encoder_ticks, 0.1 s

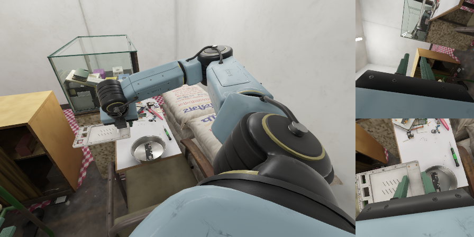R joints 105 69 -114 117 -123 83 100, 456 -421 875, 37 -40 -84, -74 -68 0, 35. L joints 0 1 -24 118 -136 36 53, 441 -37 870, 67 -74 -1, 0 1 -100, 30. Torso joints 185. Camera 59 -80 1235, 36 -74 -57, -90 -44 0
3245,2834,746,3380,652,2988,3184,35,2052,2060,1774,3386,500,2458,2646,30,185

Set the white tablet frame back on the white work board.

3238,2899,752,3334,639,2940,3091,0,2052,2060,1774,3386,500,2457,2646,30,185
